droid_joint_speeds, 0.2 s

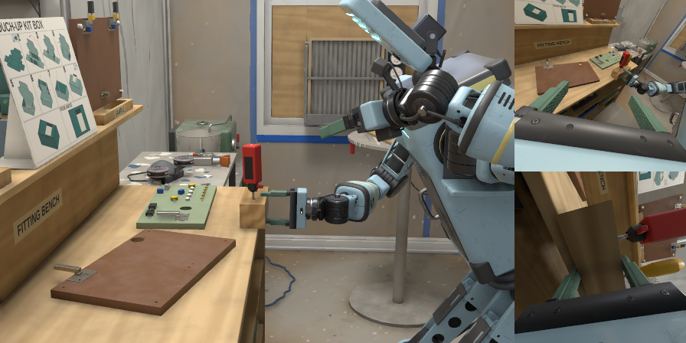R joints 35 44 -50 121 -58 -57 2, 510 -227 38, 100 -2 1, -1 -1 100, 70. L joints 116 118 -58 136 145 -51 -32, 331 331 372, 61 -69 -39, -75 -66 0, 110. Torso joints 402. Base. Camera 451 1593 600, 4 -97 -24, -100 -4 0

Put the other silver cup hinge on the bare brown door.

[-0.01, -0.01, -0.01, -0.01, -0.02, 0.00, 0.01, 0.46, 0.00, 0.00, 0.00, 0.00, 0.00, 0.00, 0.00, 0.00, 0.000, 0.000, 0.000, 0.00]
